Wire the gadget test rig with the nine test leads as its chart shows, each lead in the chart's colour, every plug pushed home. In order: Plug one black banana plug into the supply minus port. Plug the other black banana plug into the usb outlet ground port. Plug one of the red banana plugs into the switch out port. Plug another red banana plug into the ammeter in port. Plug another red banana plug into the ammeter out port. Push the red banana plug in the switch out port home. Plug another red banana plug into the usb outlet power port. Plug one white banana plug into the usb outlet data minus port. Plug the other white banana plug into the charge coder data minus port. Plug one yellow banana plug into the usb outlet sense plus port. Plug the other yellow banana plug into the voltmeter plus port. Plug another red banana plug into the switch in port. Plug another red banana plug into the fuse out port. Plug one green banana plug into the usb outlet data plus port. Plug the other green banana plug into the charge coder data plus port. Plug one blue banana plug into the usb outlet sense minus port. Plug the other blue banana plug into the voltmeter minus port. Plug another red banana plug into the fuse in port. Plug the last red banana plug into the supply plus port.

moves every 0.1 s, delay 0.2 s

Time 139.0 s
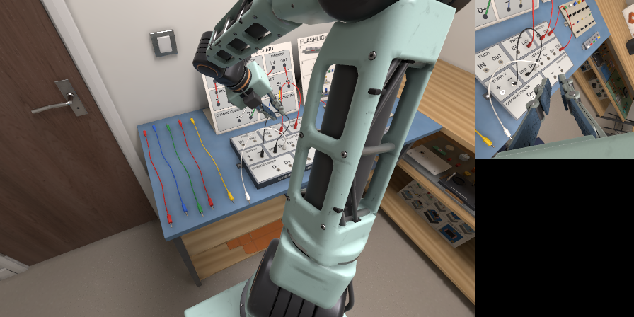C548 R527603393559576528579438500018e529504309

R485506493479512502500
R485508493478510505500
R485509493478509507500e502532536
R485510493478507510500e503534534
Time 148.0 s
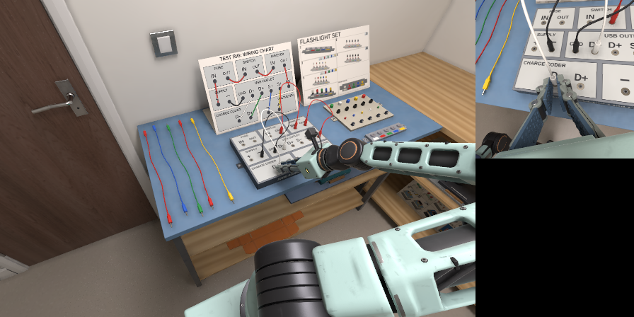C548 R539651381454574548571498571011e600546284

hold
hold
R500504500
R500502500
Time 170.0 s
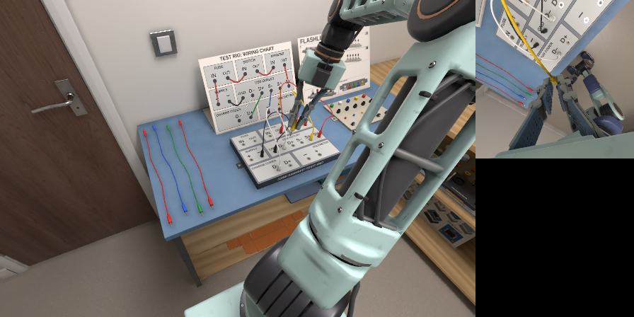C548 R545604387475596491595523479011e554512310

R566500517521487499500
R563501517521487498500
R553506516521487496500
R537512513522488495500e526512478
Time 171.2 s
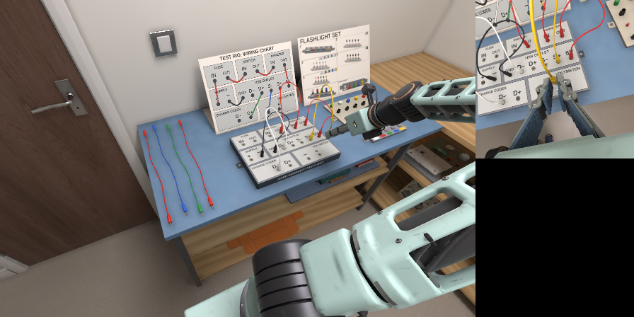C548 R579631399475580554591501540011e585526288

R499523500
R500514500
R499507499
hold
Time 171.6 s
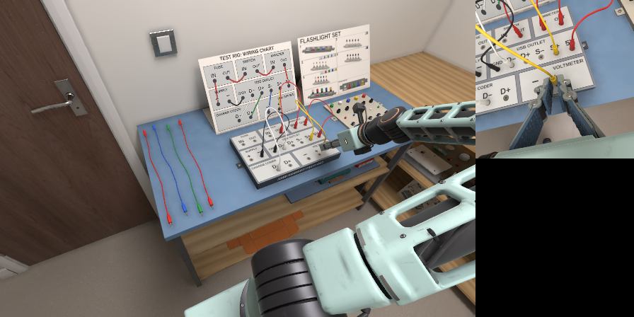C548 R579644399475580555591500541011e591534291

hold
hold
hold
hold
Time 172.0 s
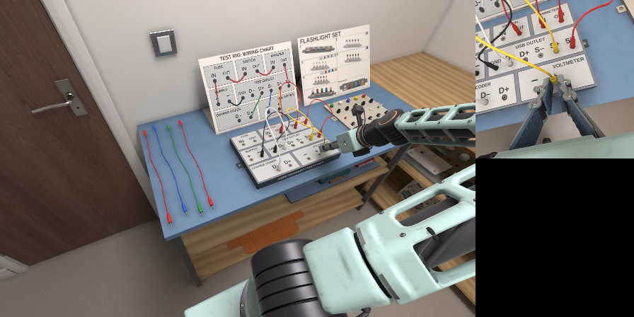C548 R579646399476580555591500541011e591534292

hold
hold
hold
R500501500500500501500
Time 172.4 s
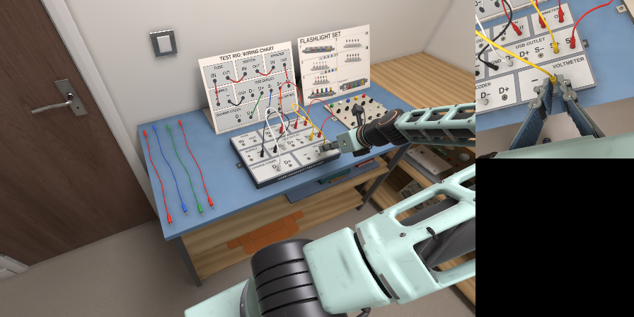C548 R579646399476580554591500541011e591534292

R500502501
R500504501501500501500
R500507500500500501500
R500508500
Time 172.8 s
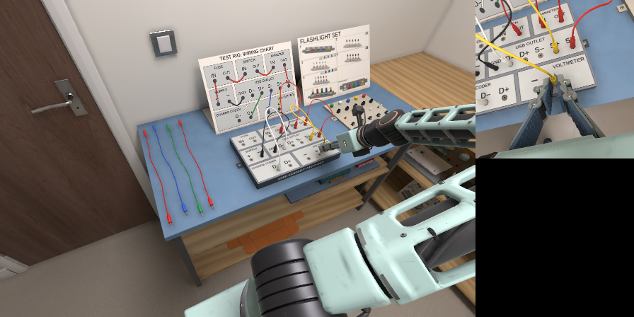C548 R579646399475580555591501541011e591535292

R500509500
R500511500
R500513499499500500500
R500513499498500500500
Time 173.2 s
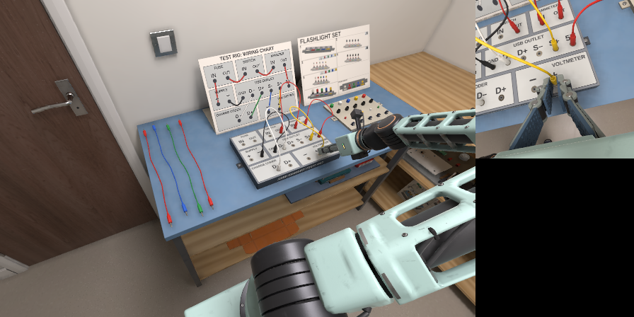C548 R579649399474580555591502540011e593538293

R500514498
R500512499
hold
hold
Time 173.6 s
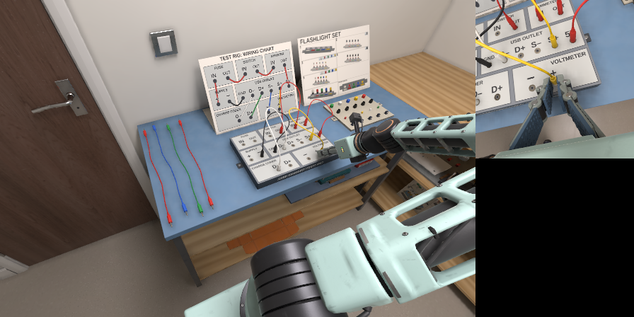C548 R579652400474579555591502541011e594540294

hold
R500505499
R500502499
R500500499
R500499499498500499510
hold
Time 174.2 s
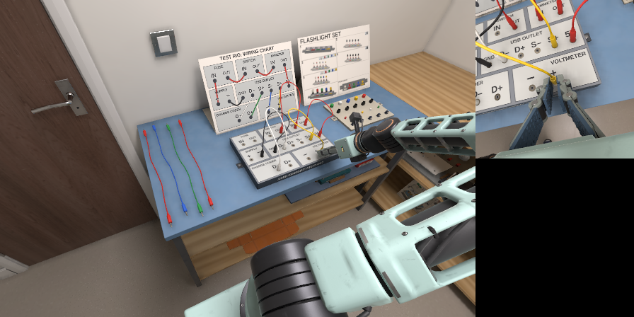C548 R579652399474580554591502541010e594539293

hold
hold
R500499500
R501495498
R502488496
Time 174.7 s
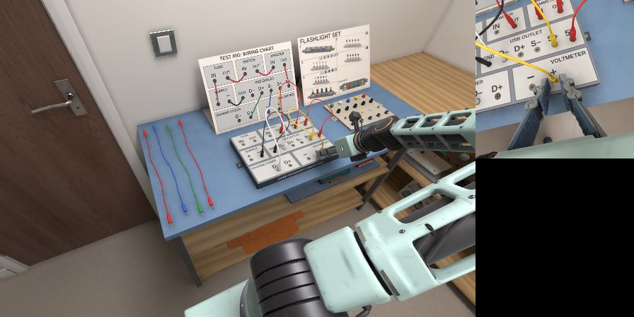C548 R579652399475581553591502540021e593538294

R503475494
R503463493
R502450493500499500500
R502442495501497499500
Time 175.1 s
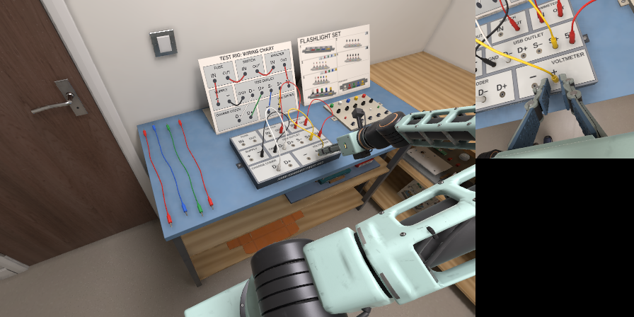C548 R580646397475581553591502540021e591534291

R500439497503494497500
R495440500504490495497
R483452505505487493500
R470464511506485491500
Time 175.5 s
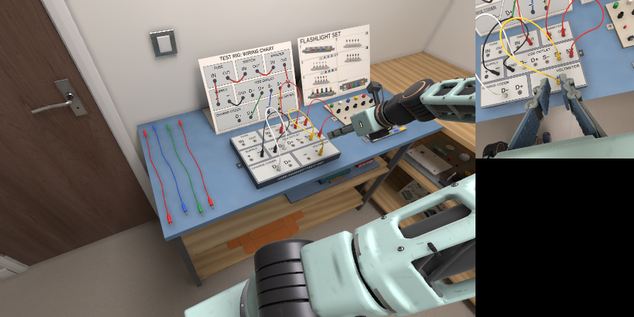C548 R580621395475580554590498544021e582522281

R455479515507483489500
R444490519509481488500
R438497520510479486500
R436499520511476484500
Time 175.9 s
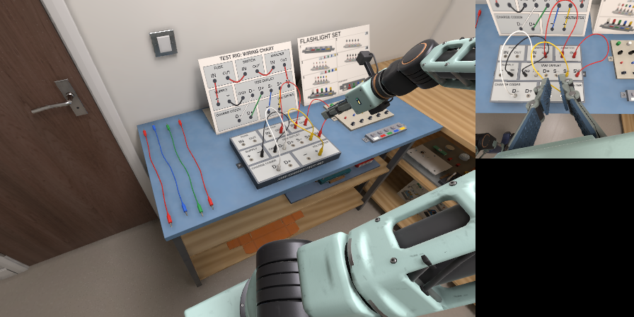C548 R568605399474579555576482562018e575515279

R435500520512474482500
R437502520513473481500
R437504520513473480500
R438507519513474480500
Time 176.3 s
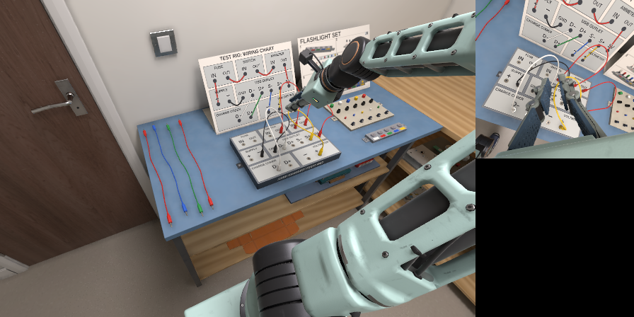C548 R543604406473577558549459577018e569512288

R442509518512477481500
R447510517512478482500
R452509515511481484500
R459509513509484486500
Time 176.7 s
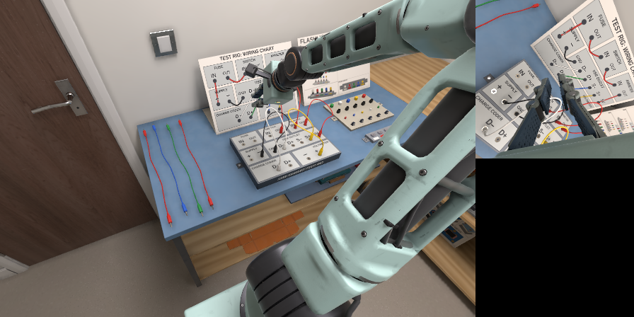C548 R515607415472574562500436577018e556509302

R463508512508485487500
R464508512508486487500
R465507512508487487500
R465506512508487487500
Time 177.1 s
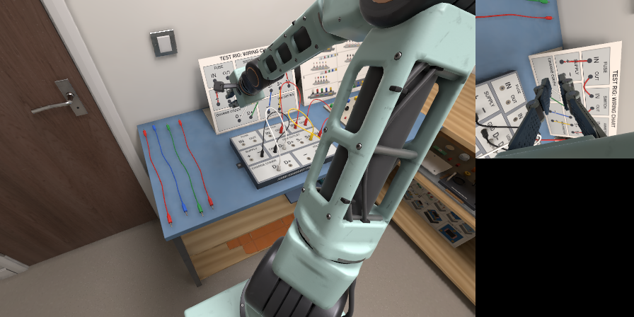C548 R495611421471571565464430561018e539508312

R467506512508487488500
R462508513508486486500e459507513
R457510515510484484500e453511512
R453513515511482482500e446515510
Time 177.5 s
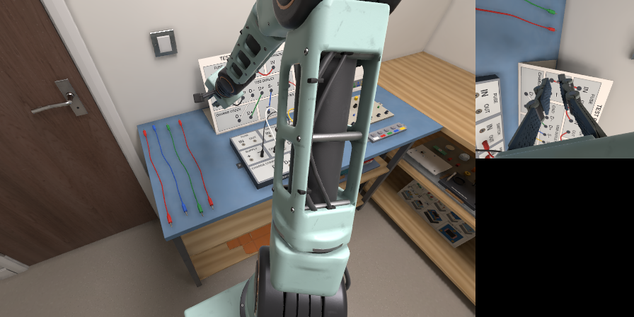C548 R477615427470568567437434539018e519508318

R451518515512480479500e440521509
R455525515513480477500e436527509
R463538513514479477500
R475547509514479477500
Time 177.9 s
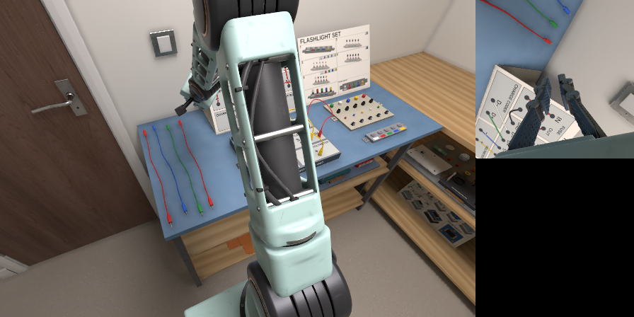C548 R456621433470566569413451509018e498515323

R486550505513481479500
R493545503511485482500
R497534502508490487500
R499522501505494492500
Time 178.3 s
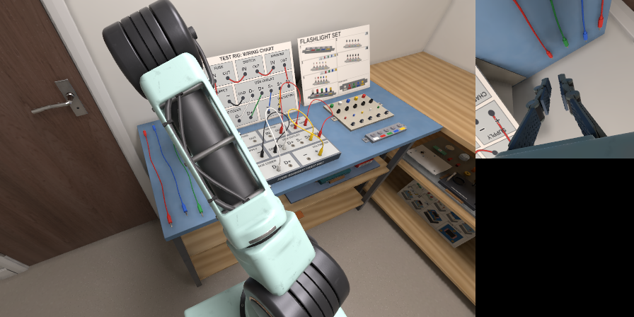C548 R444637437469562572405480476018e472532327

R500510500
hold
R501501500500500500500
hold
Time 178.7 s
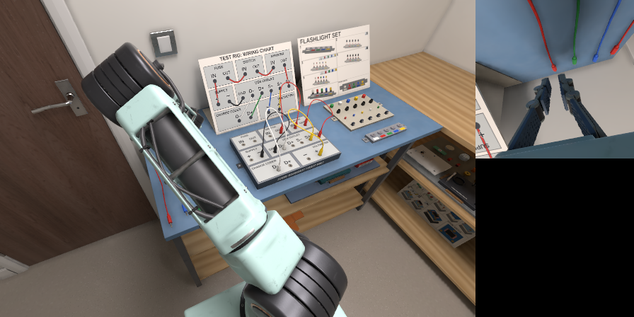C548 R443650438469560574408500462018e462543327

R500501502
R498504506
R495509513
R491515522
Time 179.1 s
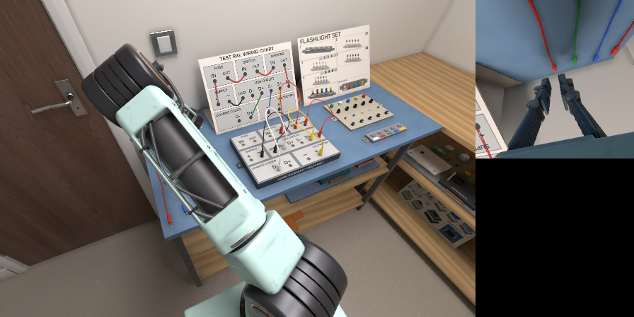C548 R442650438469560574408500462018e462543327

R489519528500500499500
R490520527
R491518521
R494515514
